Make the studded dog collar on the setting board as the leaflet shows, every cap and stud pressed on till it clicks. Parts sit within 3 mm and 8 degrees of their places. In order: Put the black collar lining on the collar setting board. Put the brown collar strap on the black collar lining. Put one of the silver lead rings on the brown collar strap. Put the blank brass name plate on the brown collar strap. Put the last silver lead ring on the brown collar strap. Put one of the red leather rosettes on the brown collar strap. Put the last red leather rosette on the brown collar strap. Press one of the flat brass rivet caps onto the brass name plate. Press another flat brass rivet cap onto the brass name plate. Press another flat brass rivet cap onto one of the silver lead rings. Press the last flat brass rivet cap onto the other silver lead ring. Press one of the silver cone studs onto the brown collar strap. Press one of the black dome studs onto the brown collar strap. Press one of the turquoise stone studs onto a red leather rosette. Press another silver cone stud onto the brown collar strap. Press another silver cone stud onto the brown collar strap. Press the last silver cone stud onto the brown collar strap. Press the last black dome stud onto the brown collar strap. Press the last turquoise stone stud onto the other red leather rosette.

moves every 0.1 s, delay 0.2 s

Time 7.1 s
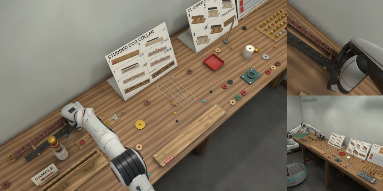C558 R408840421495600505427493568017t524540655i524594656m509562606r486557593l469555584e493729326

Ri500495500
Rt500501500i500495500
Rt500502500i501495500
Rt500499500i500499500
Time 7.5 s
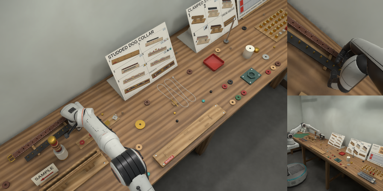C558 R408840421495600505427493568012t524542655i525589657m509562606r486557593l469555584e493729326

Rt500505498i501494497m500500497r500500498l501500499
Rt501512495i502488494m500499495r500500496l501501496
R501499499t502516493i503485492r500500496
Rm500500495r500500496l501501496
Rt502518493i503483492m500500495r500500496l501501497
Rm500500496r500501496l501501497
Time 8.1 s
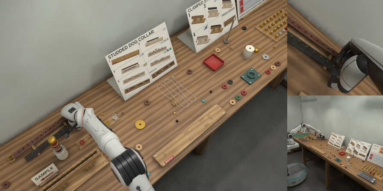C558 R408840421495600505427493568012t525542655i525589657m509561601r486557589l470556581e493729326

Rm500500496r500501496l500501497
Rm500500496r500501496l500501497
Rm500500496r500501496l500501497
R501496499i503483491m500501496l500501497
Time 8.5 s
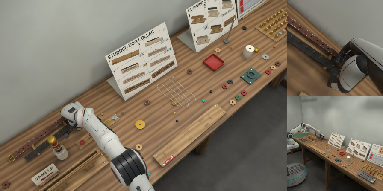C558 R408840421495600505427493568012t525542655i525589657m509561595r486558584l470558576e493728326

R501490499r499501497
R501484500
R501483500m500502499r499502499
R501487500
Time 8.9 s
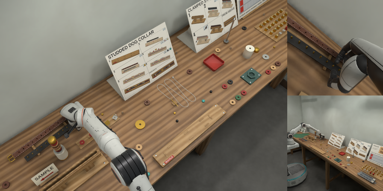C558 R408838421495600505427493568012t525542655i525589657m509562590r486559580l469559573e494727325

hold
hold
hold
R501498499498500501500
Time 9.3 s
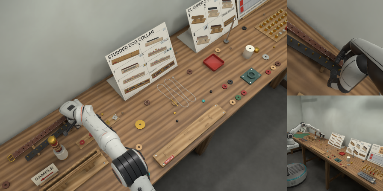C558 R408834421495600505427493568013t525542655i525589657m509564589r485560580l469559573e494726325

R501497500497500502500
R501496501497500503500
R501497500496500503500
R502497500496500503500
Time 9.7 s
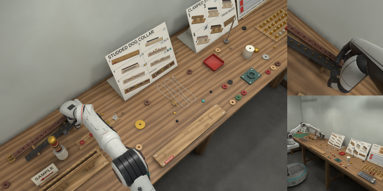C558 R408833421493600502427494568013t525542655i525589657m509564589r485560580l469559573e495726325

R502497500497500503500
R501497500
hold
hold
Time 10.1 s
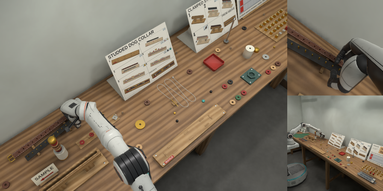C558 R408832421489599497427494568013t525542655i525589657m509564589r485560580l469559573e496727327

hold
hold
R502507500503500498500
R504513501507500495500
R509514506506500496500
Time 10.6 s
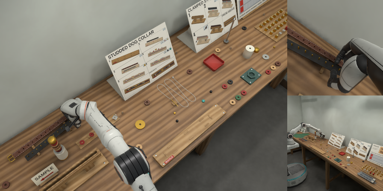C558 R408833421490600499427494568013t525542655i525589657m509564589r485560580l469559573e496727326

R515510512504501498500
R521508517
R523504518
R524501520
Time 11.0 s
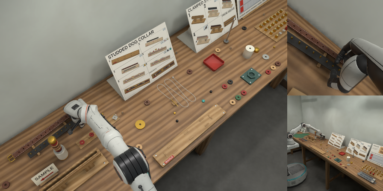C558 R414839426495600505427493568013t525542655i525589657m509564589r485560580l469559573e496729328

R525500521
R525499521
R524499520
R520500517
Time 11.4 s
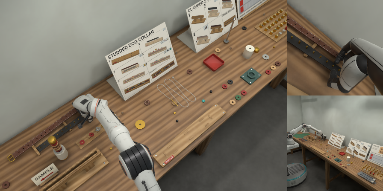C558 R425839435494600505427493568013t525542655i525589657m509564589r485560580l469559573e501731333

R516503512
R511504509
R508505507
R505503504
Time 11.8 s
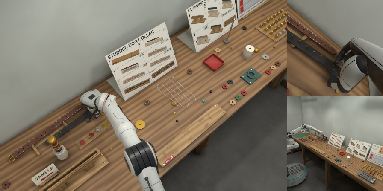C558 R431841442494600504427493568013t525542655i525589657m509564589r485560580l469559573e504734336

hold
hold
hold
Rt500513494i502487494r500501499
Rt500505498i501495498
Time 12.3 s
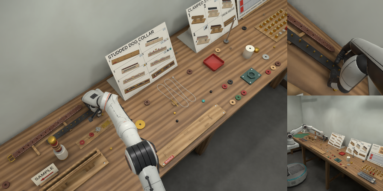C558 R433842443494600505427493568013t525542655i525589657m509564589r485560580l469559573e504735337

Rt500499500i500501500r500499500
Rt500498500r500499500
Rt500497500i500502500
Rt499495500i499506500m500499504r500499502l500499502
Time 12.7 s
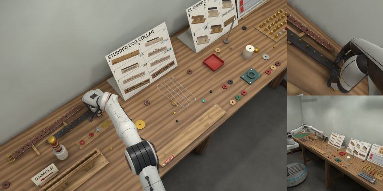C558 R433842443494600505428493569014t525542655i525589657m509564589r486560580l469559573e504735337

R501499499t499494500i499508500m500498509r500496504l500498505
Ri499506499m500498511r500498508l500499504
Rm500500509l501498507
Rm500500506r500499505
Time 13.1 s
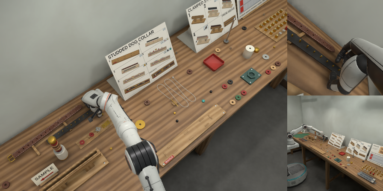C558 R433842443494600505427493568023t524535655i524597657m509562598r486556585l469557577e504735337

Rt500500499m500500504r500500503l501499505
Rr500500503
R500498499r500500503l501500502
R500491499r500500503
